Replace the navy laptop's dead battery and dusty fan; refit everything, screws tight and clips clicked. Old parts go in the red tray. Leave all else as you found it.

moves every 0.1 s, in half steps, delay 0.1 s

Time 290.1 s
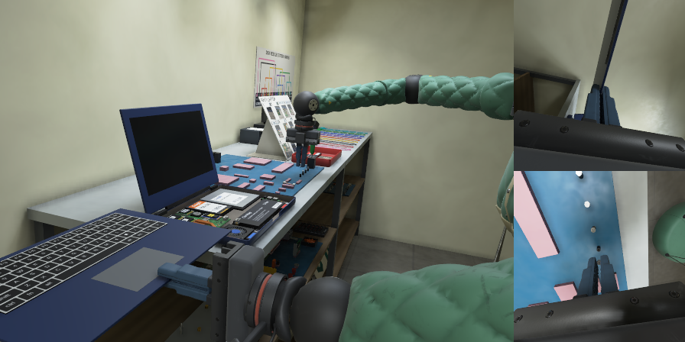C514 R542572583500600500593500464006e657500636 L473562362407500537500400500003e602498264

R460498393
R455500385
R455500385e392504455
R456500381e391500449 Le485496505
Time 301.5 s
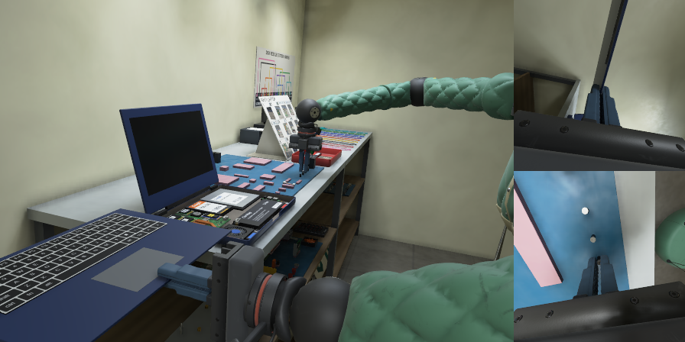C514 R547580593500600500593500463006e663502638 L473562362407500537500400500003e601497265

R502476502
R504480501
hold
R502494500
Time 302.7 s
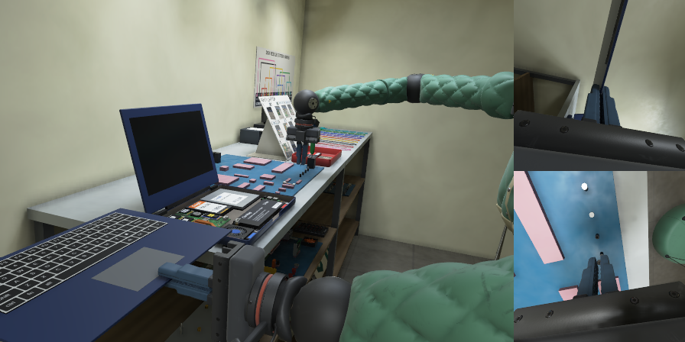C514 R542572585500600500593500463006e656499636 L473562362407500537500400500003e602498264

R440498388500500502500
R442498388e390504454
R442500388e389502448
R442500388e388504442
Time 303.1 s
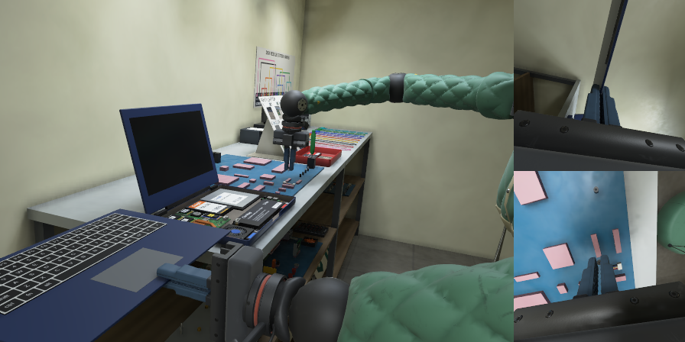C514 R529572562500600500593500463006e635499629 L473562362407500537500400500003e601498265

R442502388e393508437 Le492512501
R440496390e392504430
R442498388e397508427
R442496390e402508424
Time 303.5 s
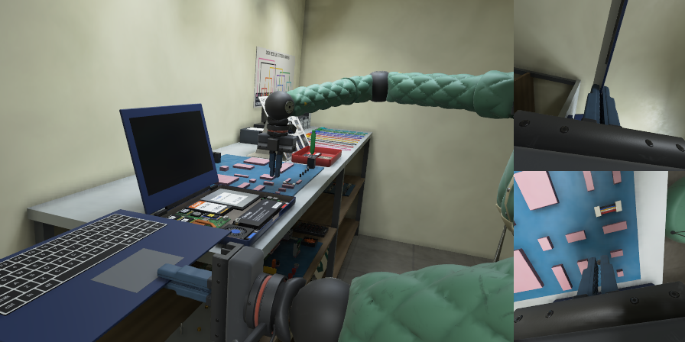C514 R516573538500600500593500463006e614499617 L473562362407500537500400500003e602498264

R444500391e405510418
R442498390
R441500386
R441496386
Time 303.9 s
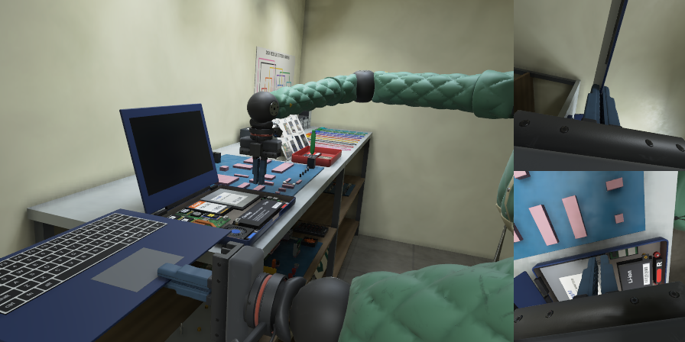C514 R504573515500600500593500463006e595500601 L473562362407500537500400500003e602498264

R440498388
R442498390
R442500388
R444498393e431508384 Le487510504
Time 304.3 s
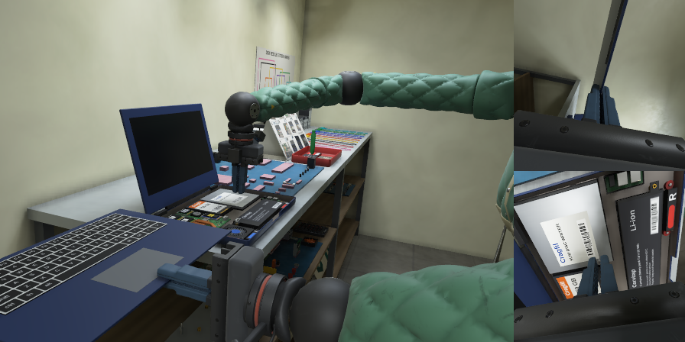C514 R490573492501600500593500463006e579502581 L473562362407500537500400500003e602498264

R447498397
R451496408
R463498431
R477498455
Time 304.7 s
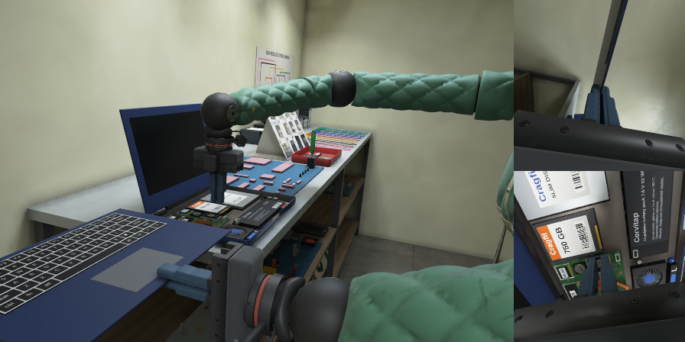C514 R479574470501600500593500463006e567502560 L473562362407500537500400500003e602498264

R489496480
hold
hold
hold
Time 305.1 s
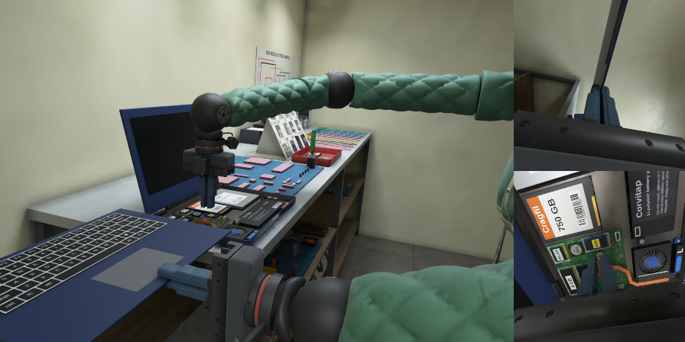C514 R475574464500600500593500463006e564503554 L473562362407500537500400500003e602498264

R503510496
R501524494
R501526494
R500518498
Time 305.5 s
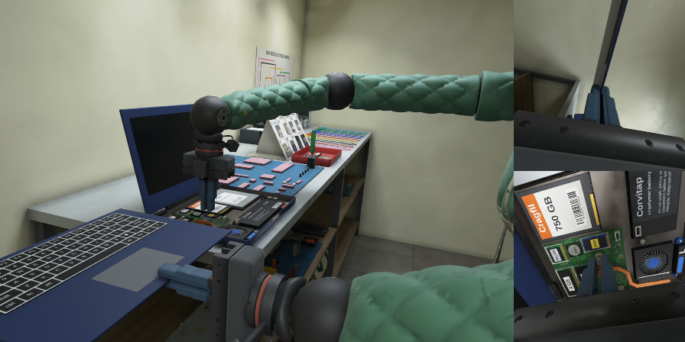C514 R475576463500600500593500463006e564504553 L473562362407500537500400500003e602498264

R502514500
R504512503
hold
hold
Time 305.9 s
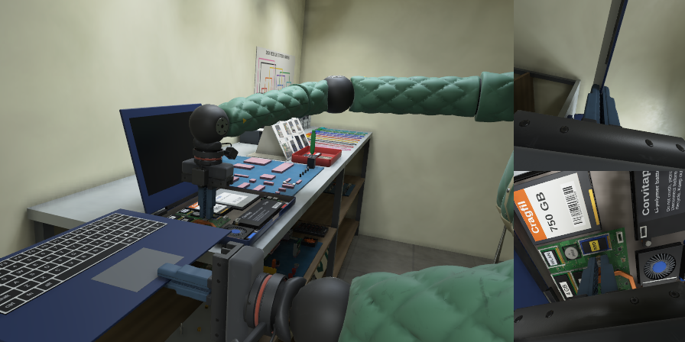C514 R475580463500600500593500463006e564506552 L473562362407500537500400500003e602498264

hold
hold
hold
hold
R504492501
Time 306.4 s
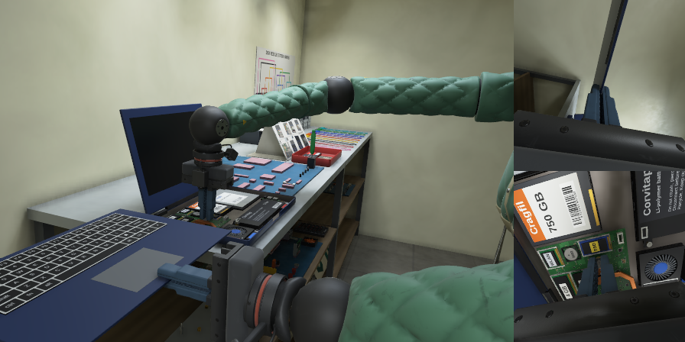C514 R475581463500600500593500463007e564507552 L473562362407500537500400500003e602498264

hold
hold
R504496501
hold
hold
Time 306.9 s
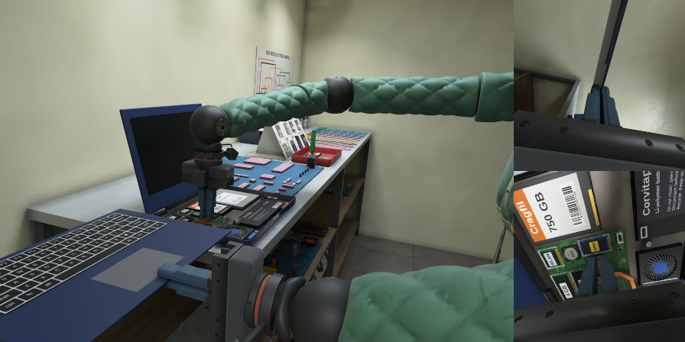C514 R475580463500600500593500463007e564506553 L473562362407500537500400500003e602498264

hold
R502498500500500500510
R502496500500500500508
hold
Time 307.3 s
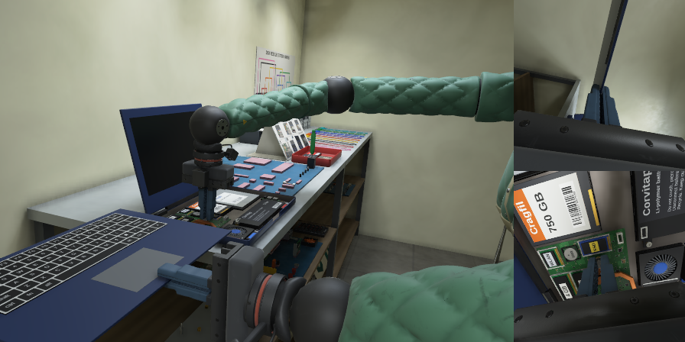C514 R475581463500600500593500463007e564507552 L473562362407500537500400500003e602498264

R504496503
hold
hold
hold
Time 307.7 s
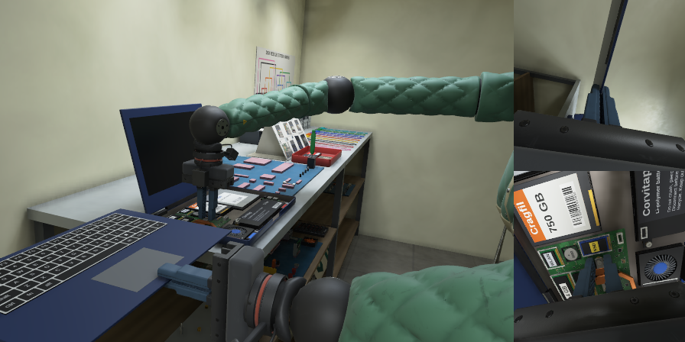C514 R475581463500600500593500463015e564507553 L473562362407500537500400500003e602498264

hold
hold
R502498500
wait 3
R504476501
R505456505
R518450527
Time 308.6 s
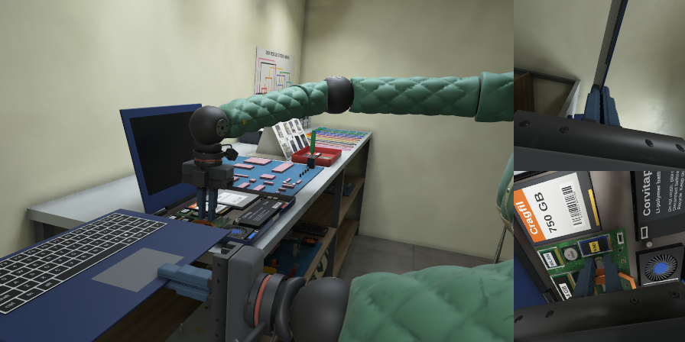C514 R475580463500600500593500463015e564506553 L473562362407500537500400500003e602498264

R533464556
R548476587
R557490605
R563496617
